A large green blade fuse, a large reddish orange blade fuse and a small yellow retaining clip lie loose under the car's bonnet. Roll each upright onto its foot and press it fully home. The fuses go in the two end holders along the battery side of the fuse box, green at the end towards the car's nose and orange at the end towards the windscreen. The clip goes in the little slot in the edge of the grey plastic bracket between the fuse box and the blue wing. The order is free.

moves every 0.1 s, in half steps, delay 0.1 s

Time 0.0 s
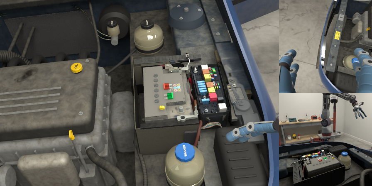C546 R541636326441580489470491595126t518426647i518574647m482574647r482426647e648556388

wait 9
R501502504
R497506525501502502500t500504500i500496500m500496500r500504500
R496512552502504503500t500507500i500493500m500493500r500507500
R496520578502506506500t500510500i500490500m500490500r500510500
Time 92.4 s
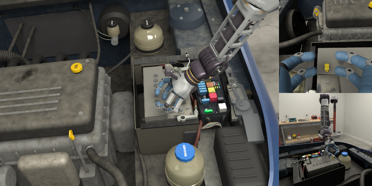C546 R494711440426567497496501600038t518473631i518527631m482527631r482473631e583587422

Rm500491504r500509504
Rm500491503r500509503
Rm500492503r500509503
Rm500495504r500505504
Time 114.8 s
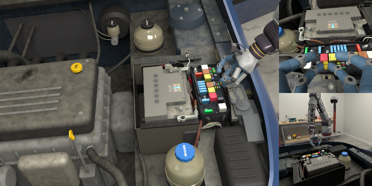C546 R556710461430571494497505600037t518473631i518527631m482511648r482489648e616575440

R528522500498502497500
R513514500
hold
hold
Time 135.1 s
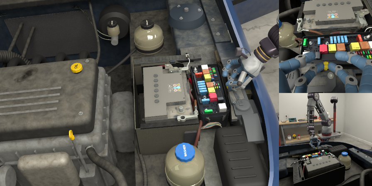C546 R560715461432573494497505600038t518473631i518527631m482513647r482490646e616578445

hold
R502500499502500503500
R503500498503502508500m500494500r500502501
R503502498506502511500m500491499r500503501
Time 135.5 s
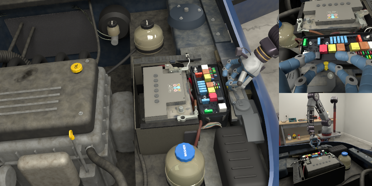C546 R560714461431572494497505600038t518473631i518527631m482512647r482490646e616578445

R504502499507500512500m500487498r500506501
R504504499507498512500m500485496r500510499
R503504498506498511500m500483494r500514496
R500502497503500508500m500483492r500517493
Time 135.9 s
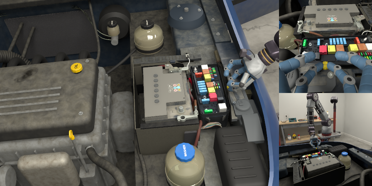C546 R561714461425566498497500600037t518473631i518527631m482510649r482488650e617580448

R500502497504500505500m500485493r500515493
R500502497504500505500m500487493r500514493
Rr500513494
R500500500m500487494r500512494
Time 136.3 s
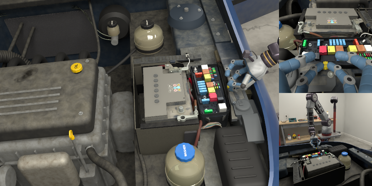C546 R562714461422563500497497600037t518473631i518527631m482511649r482489649e617582450

Rm500486493r500513493
Rm500485492
Rm500484492r500514493
hold
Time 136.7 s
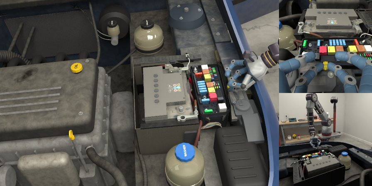C546 R562714461422563500497496600037t518473631i518527631m482510647r482489648e617582450

R500500500497498500500
R500500500494498499500
R500502503494498499500
R500502503494498499500
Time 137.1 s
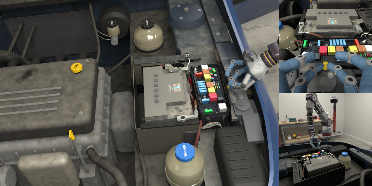C546 R562714461422563498496498600037t518473631i518527631m482510647r482488648e617582451

hold
hold
hold
Rm500510500r500492500
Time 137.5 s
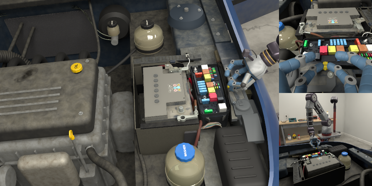C546 R562715461422563496495501600037t518473631i518527631m482510647r482488648e617582451

Rm500510499r500488500
Rm500509498r500489499
Rm500509500r500492500
Rm500503501r500499500
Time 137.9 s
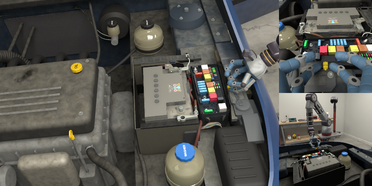C546 R562715461422563496495501600037t518473631i518527631m482518646r482480647e617582451

Rm500501501r500502500
Rm500498501r500503500
Rm500498500
hold
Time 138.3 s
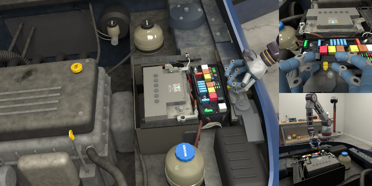C546 R562715461422563496495501600038t518473631i518527631m482520647r482479647e617582451

hold
R497492500500500497500
R497484500501500494500
R496480498502502493500
R497484500502502493500
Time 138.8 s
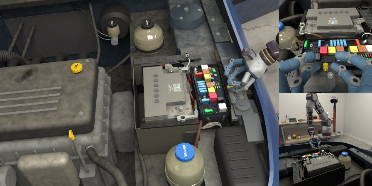C546 R561713461424565496495501600037t518473631i518527631m482520647r482480647e618580449

hold
R498498501
hold
hold
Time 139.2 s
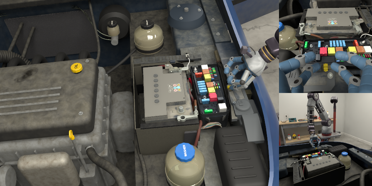C546 R561711461426567497496500600037t518473631i518527631m482520647r482480647e618577445

Rm500492500r500509499
Rm500480492r500520492
Rm500480492r500520492
Rm500482491r500518491
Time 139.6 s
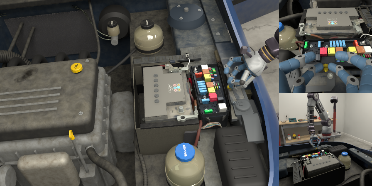C546 R561711461426567497496500600037t518473631i518527631m482508644r482492644e618577445

Rm500488494r500512494
hold
Rm500489494r500511494
hold
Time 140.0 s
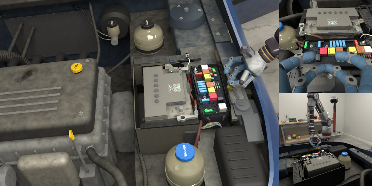C546 R561711461426567497496500600038t518473631i518527631m482506642r482494642e618577445

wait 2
R497504500
R496508498
R496510498499498498500
R497508500
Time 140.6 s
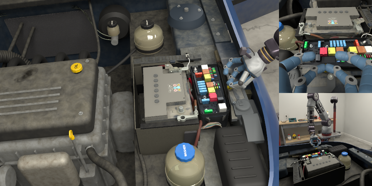C546 R560712461426567497496500600038t518473631i518527631m482505642r482494642e617578446

R498508501500500500500
R500506500
hold
hold
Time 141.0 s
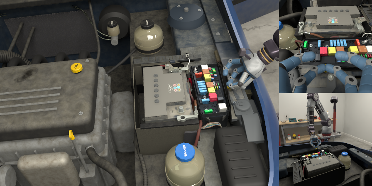C546 R560713461426567497496500600038t518473631i518527631m482505642r482494642e617579447

R500504500
R500508500
R499514498
R497518500
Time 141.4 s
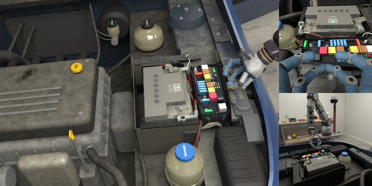C546 R560714461426567497496500600038t518473631i518527631m482505641r482495641e616579447

R496520498
R496520498
R496522498m500486494r500516493
R496524498m500485494
hold
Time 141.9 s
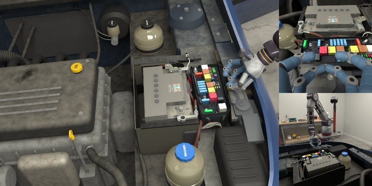C546 R560714461426567497496500600038t518473631i518527631m482505640r482494640e616580448

hold
R496502498t500501501m500492497r500508497
R499478498t500500499m500501500r500499500
R503446500t500496504i500502500m500503497r500496497
R514422502t500490509i500506501m500509493r500492493
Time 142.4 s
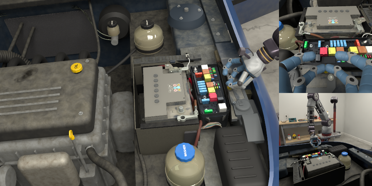C546 R560711461426568496496500600037t518474631i518527631m482506641r482493641e617578446

R522414503t500486514i500509505m500514492r500487492
R525418503t500485512i500511510m500519494r500482494
R528428503t500486507i500510513m500521497r500479497
R527440502t500487503i500511512m500522508r500477508
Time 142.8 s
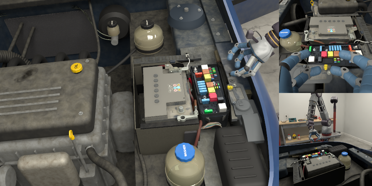C546 R565694461426567497496500600064t518457645i518537638m482521632r482480632e628567431

R524456501t500490500i500509506m500517512r500482512
R518470501t500495500i500504503m500513512r500487512
R511484501t500500499
Rt500503500i500498500
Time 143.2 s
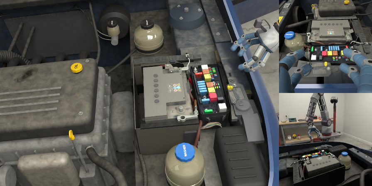C546 R570685461426567497496500600085t518446647i518547646m482542644r482457644e636562422

Rt500502500i500497500
Rt500501500i500497499
Rt500502500i500497499
hold
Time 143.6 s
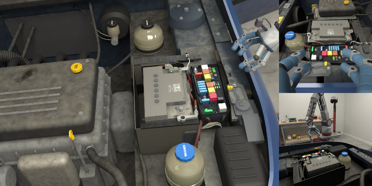C546 R570685462426567496495500600079t518449646i518544646m482543645r482457646e637562421

Rt500503500
Rt500503500
Rt500503500
Rt500503500
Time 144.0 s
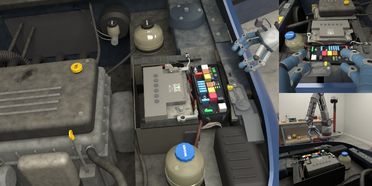C546 R570685462426567496495500600074t518452646i518543646m482543645r482457646e637562421

Rt500503500
Rt500503500
Rt500503499
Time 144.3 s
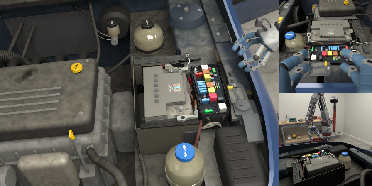C546 R570685462426567496495500600072t518454646i518543646m482543645r482457646e637562421

done
